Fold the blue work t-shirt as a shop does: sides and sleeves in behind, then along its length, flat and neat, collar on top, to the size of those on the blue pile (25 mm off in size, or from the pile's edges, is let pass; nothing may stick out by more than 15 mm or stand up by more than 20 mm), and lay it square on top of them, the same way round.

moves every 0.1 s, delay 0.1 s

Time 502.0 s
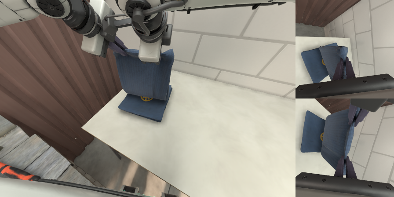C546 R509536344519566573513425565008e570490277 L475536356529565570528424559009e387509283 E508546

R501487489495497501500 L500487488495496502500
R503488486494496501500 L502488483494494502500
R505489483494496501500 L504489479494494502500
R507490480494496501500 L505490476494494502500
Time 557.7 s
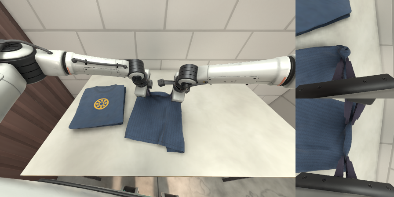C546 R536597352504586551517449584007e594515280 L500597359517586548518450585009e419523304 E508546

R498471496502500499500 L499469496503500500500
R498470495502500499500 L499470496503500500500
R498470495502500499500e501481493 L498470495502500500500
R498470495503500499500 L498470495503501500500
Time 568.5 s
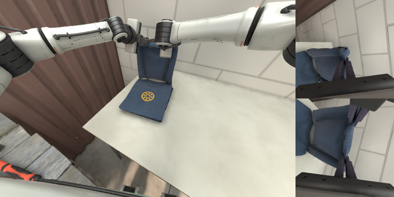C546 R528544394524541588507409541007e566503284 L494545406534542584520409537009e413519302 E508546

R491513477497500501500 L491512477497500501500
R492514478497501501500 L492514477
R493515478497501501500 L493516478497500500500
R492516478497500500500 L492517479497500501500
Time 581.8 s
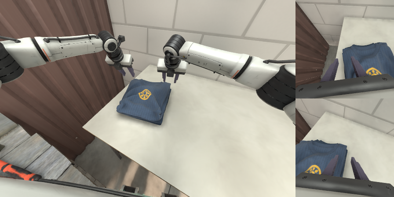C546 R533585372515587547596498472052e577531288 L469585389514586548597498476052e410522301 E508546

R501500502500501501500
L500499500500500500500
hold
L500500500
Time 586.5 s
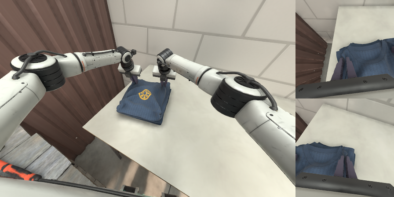C546 R527604385513590542596500471009e553539290 L477605395511590542597500474012e426532306 E508546

R499500500500500500495 L500500501500500500494
R500500500500500500495 L500500501500500500494
hold
hold
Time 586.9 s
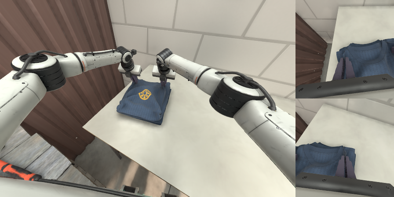C546 R527604385513590542596500471005e553539290 L477605395511590542597500474005e427532307 E508546

hold
hold
L500501500500500500490
hold
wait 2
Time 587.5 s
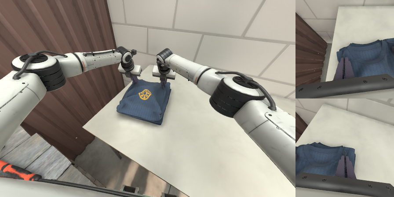C546 R527604385513590542596500471005e553539290 L477605395511590542597500474005e427532307 E508546

hold
R500498500501500500500 L500498500
R500495500 L501495500501500499500
R501493500502500500500 L501492500502500499500
R501492500502500500500 L500492500502500499500
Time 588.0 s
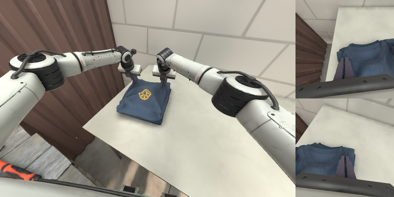C546 R527602385513589543596500471005e554539290 L478603395512589543597500474005e426532306 E508546

R502493501502500499500 L501493501502500499500
R502494502502500499500 L502494503502501499500
R502495504502500499500 L503495505502501500500
R504497505502500500500 L503496507502501500500
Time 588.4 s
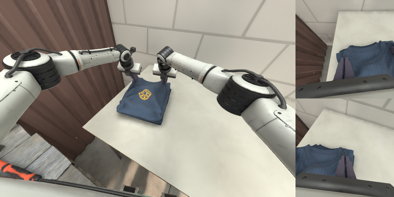C546 R528599386514587546596500470005e557537290 L478600397513588546596500473005e424530306 E508546

R504498505502500500500 L505498508503501500500
R505499505502500499500 L505500508503501499500
R505500505502500499500 L505500508502501499500
R504500505502500499500 L504500508502501499500
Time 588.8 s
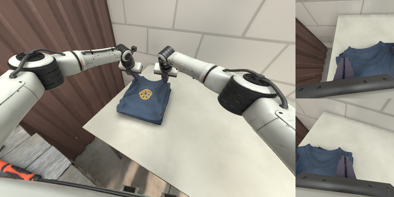C546 R530599388515586549596500470005e558537290 L480600400515586549596499472005e427532307 E508546

R504500505502500499500 L504500507502501500500
R502500504 L503500505502501500500
R501500502501500500500
R500500500
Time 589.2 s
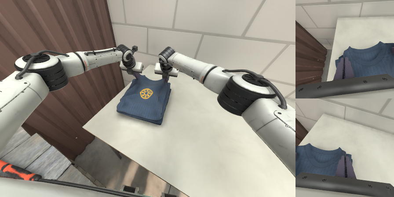C546 R531599390516585551596500470005e558538290 L482600402516585551596500471005e428532307 E508546

hold
hold
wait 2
R501501502 L499500502
R503501503 L499501503
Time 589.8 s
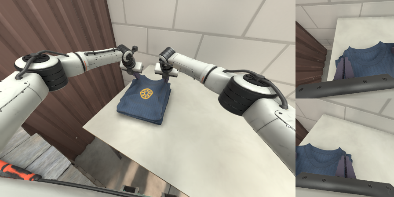C546 R531599390516585551596500470005e558538290 L481600402516585551596500471005e428533307 E508546

R503502504 L499503504
R503503505 L498504504
R502505503499500500500 L499505502499500501500
R501506501 L500506501
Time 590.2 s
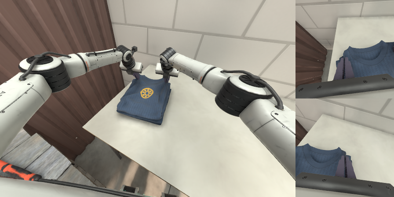C546 R533600392516585551596500470005e556538290 L481601404516585550596500471005e429534307 E508546

R500507500498500500500 L501507500499501501500
R500508500 L500507500498501501500
R499507500499500500500 L500507500
R501505500499500500500 L500505500
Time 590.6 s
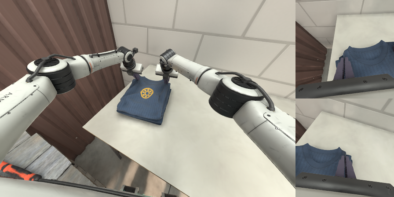C546 R533603392515586548596500470005e552539290 L481604404515586548595500470005e432535307 E508546

R500503500 L500503500
hold
hold
hold
R503500500500500501511 L497500501499500500511
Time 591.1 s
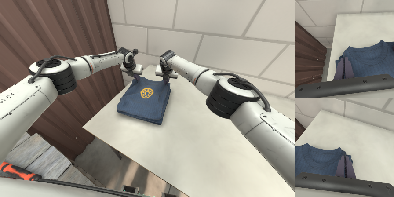C546 R533604392515586548596499470005e550540290 L481605404515586548595500470005e433536307 E508546

R505500499500500501523 L494500502499500500523
R507500498 L493501502
R507500498500500500533 L492501502500499500537
R507500498 L493500502
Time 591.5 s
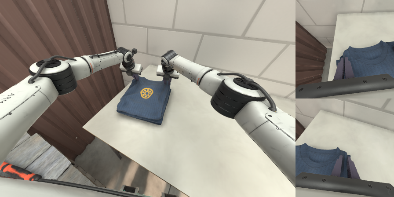C546 R535604391515587548595500470038e556540290 L478605404515587547595500470024e432536307 E508546

R508500498500500500514 L494500502500500500521
R508500498 L493500503
R507500498 L492500503
R504500498
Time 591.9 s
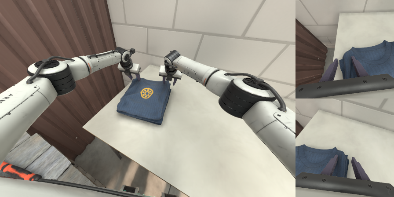C546 R538604390514587548596500470056e561540290 L475605405515587547596500471056e431537307 E508546

hold
R500500500
hold
hold
R499494499 L499494499e497493500
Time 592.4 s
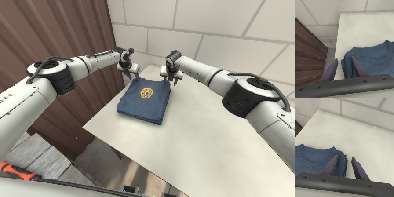C546 R539604390514587548596500470056e562540290 L475605406515587547596500471056e431537307 E508546

R499487498 L499487499
R499480495 L498479497501500500500
R498476493499500499500 L498476495
R496475491 L497475493
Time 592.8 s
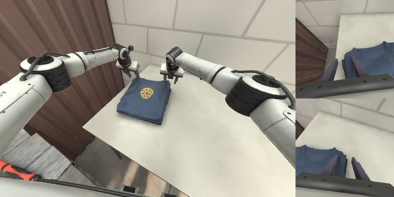C546 R539599389515587548596500470056e564537290 L474600405515587548596500471056e429533307 E508546

R495476488499499500500 L497476491499500500500
R497477485499500501500 L496477489498500501500
R496478483 L495477487
R495479482498500500500 L493478484e481483494
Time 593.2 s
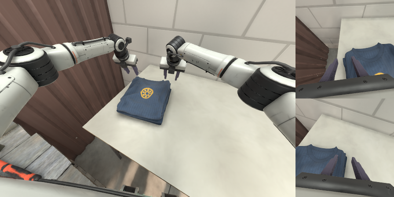C546 R537587383515587547596500471056e571531289 L472588400514587547596500471056e421525305 E508546

R494480480498500500500 L492479482499500500500e480484493
R494482477 L492481481e481487493
R495484476 L492483480498501500500e482487492
R495487479499500500500 L492487482e483491492
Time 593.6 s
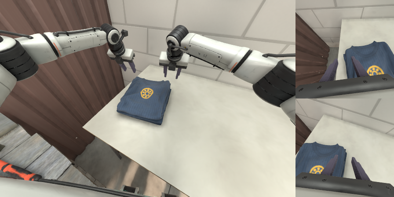C546 R534578373514588546596500471056e577526288 L469579392514588546596500471056e412519302 E508546

R495491484 L494491487499500500500
R498496492 L497496493
R500499498499500501500
hold
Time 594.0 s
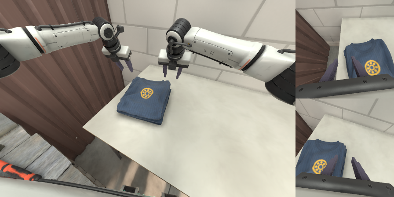C546 R533575368514588545596499471056e579525287 L467575388514588545595500470056e409518300 E508546

hold
R498504505500500500494 L504503503500499499494
R497507511500500501482 L509507507499498498482
R496512517500499501500 L513512511499497497500
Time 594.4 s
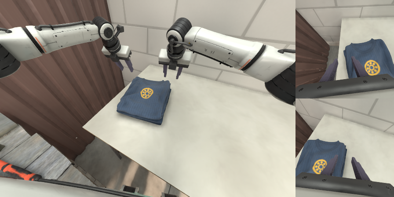C546 R532576369513588545596500471056e577526288 L468576389514588545596499471056e411518301 E508546

R495515521500499502478 L515515513499496496470
R495518521500499502500 L515516513499495495500
R496518520501499502487 L514518512499495495487
R496519519501498503500 L513519512499495495500
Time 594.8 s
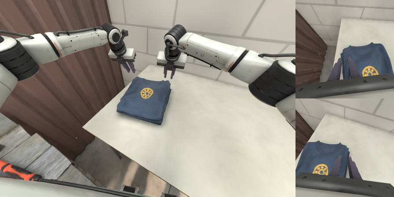C546 R530583378510589545596503472016e570530290 L474583394517588544597492478016e419523304 E508546

R496520518501498503493 L512519511499495496493
R496520517500499502500 L511520510499496496500
R497521516500499502495 L509521509499496496495
R497521515 L508522509
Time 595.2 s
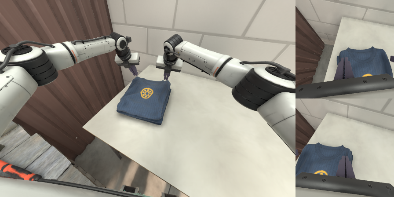C546 R529592386506589545596506474000e561534290 L479592399520588543598486484000e426530306 E508546

R498522513500500501500 L508522507
R499519510 L506519505
R500514506499500500500 L503514504
R500507503 L501507502
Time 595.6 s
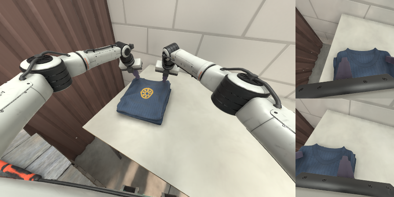C546 R528601391504590544596508474000e548537290 L482601401520588543598484486000e432535307 E508546

L500502501
hold
hold
hold
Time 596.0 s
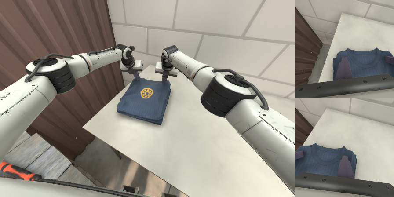C546 R528602391504590544596508475000e546537289 L483602402520588544598484486000e432535307 E508546

R500501501 L500502500
R501503501 L500504500e499497499
R500505500e504502499 L500505500e500499499
R500505500501500500500e509505502 L500504500
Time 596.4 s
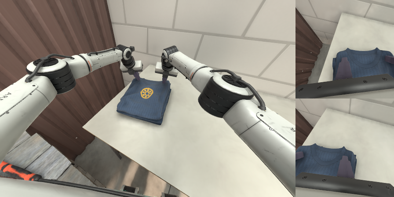C546 R528602391505590544596508474000e545538289 L482603402520588544598485486000e432535307 E508546

R501505500e504505501 L500506500
R501505500e500504501 L499506500
R501505501e502502499 L499505500
R501503501 L499503500
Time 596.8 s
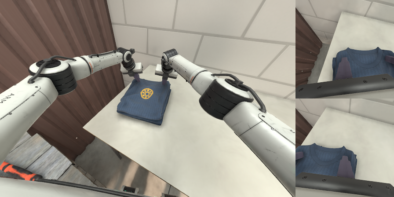C546 R528605391505590544596508475000e546540289 L483606402520588544598484486000e433537307 E508546

R502501500500501500500 L498501501501500499500
R503501499 L497501501
R505502498 L496502501500500500500
R506501497 L495502502
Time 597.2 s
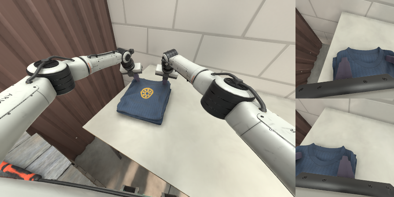C546 R529605391505589544596508474000e548540290 L482605402521587545598483486000e431536307 E508546

R506500497 L495501502
R505500497 L494501502
R505500497500500500500 L494501502
R505500498 L495501501
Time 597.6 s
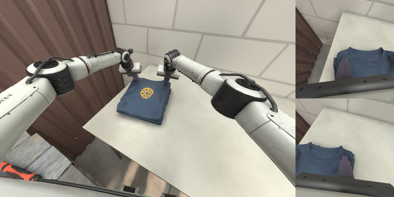C546 R532605390505589545596508474000e557541290 L480606403521587544598484485000e431537307 E508546

R504500499 L497500501
L498500501
hold
hold
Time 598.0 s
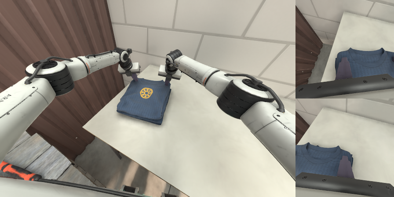C546 R533605389505589545596508474000e559541290 L479606403521587544598484486000e430537307 E508546

hold
R500495499 L499495501
R500489499 L498489501
R501484498 L498483499
R500481496499499500500 L499480498499500501500
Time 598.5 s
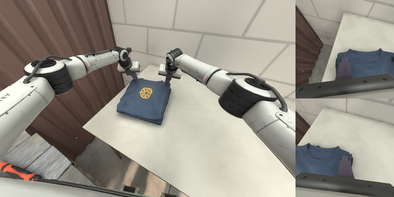C546 R533602389505589545596508474000e561539290 L478603403521587544598484486000e429535307 E508546

R499482493 L498481495
R497484490 L498483493
R496485487499500500500 L496486490499500500500
R494487484 L497486486
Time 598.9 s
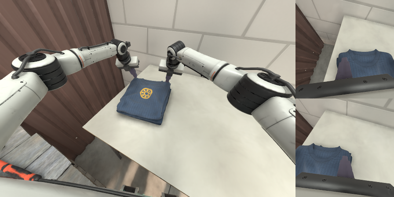C546 R532595385505590544596507475000e567535290 L477595401520588543598485486000e425530306 E508546

R492488481498500501500 L496488483499500500500e480486495
R491489478 L495490480
R490491475 L496491477498500500500
R489494474499500500500 L496493475
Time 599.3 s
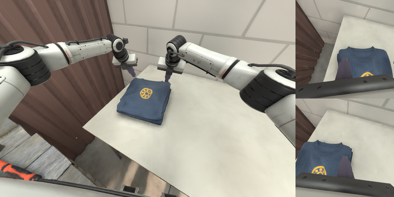C546 R529590378504590543596508475000e572534289 L475590394520588543598485486000e418526304 E508546

R490496478 L497496479
R493498483 L497499484
R496500491499500500500 L498500491
L499500497499500501500
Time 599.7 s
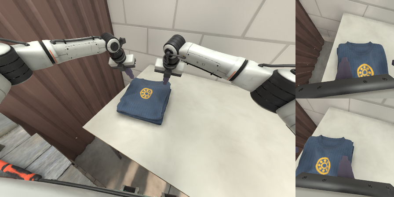C546 R525588368504591542596508475000e577533288 L474588384520589542598484486000e409524301 E508546

hold
R500500500
R500500499 L500500500
R498501497499500501500 L499502495499501500500
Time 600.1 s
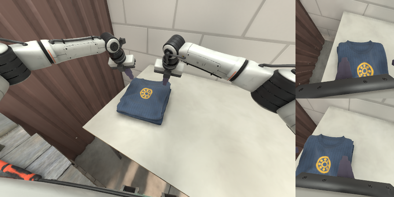C546 R525588368504591542596507474000e577533288 L474588384519589541598485487000e410524301 E508546

R496503493498500501500 L497504489498502501500
R493506489497501500500 L495507483497502502500
R492509488497501500500 L495510479496502503500
R492511488496500501500 L494512479496503503500e493499497
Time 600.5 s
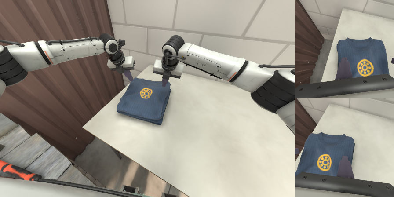C546 R523590364504592539596507473000e576534288 L472590378518591538598487485000e406524300 E508546

R493513489496500501500 L495514480496503503500e494499497
R494515491496500501500 L496515481496502503500
R495516492497500501500 L496516483495501502500
R496515494497500501500 L497515487496501501500
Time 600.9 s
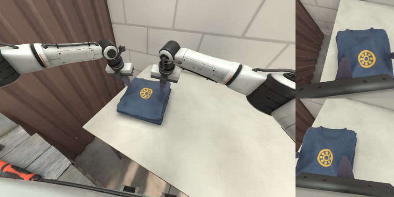C546 R520595360502594533596507473000e575537289 L470596370515594532598490482000e404524299 E508546

R497512496 L498512491
R499507498499500500500 L499507496499500501500
hold
hold
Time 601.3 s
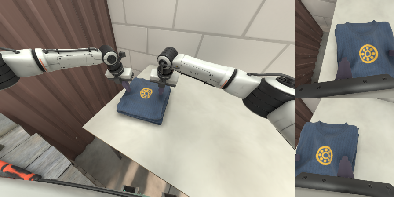C546 R519600358502595531596507473000e575539288 L469600367514595529598491482000e404525299 E508546

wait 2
R500501501 L500501500
R500503501 L500503500
R500505500 L500505500
R500506500 L500505500
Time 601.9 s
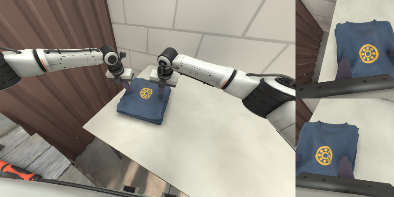C546 R519601358502595531596507473000e575539288 L469601367514595529598491482000e404526299 E508546

R500506500 L500505500
R500506500 L500505500
R500505500 L500505500
R500505501 L500504499
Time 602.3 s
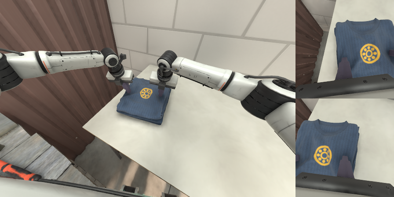C546 R519603358502595531596507473000e575540288 L469603367514595529598491482000e404527299 E508546

R500505501 L500504499
R500504500 L500504500
R500503500 L500503500500499499500
R501502500 L499502500
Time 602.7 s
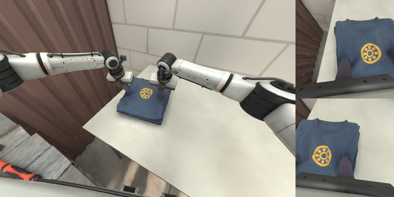C546 R519605358502595531596507473000e574541288 L469605367514595529598491482000e404528299 E508546

R502502499
R504501499 L498501500
R505501499 L497501501
R505500498 L497501501
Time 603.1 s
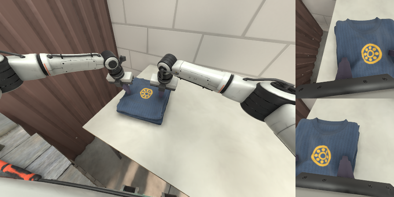C546 R520606358502595531596507473000e576542288 L469605367515595529598490482000e403528299 E508546

R505500498 L497501501
R505500498 L497501501
R505500498 L497500501
R504500498 L498500501
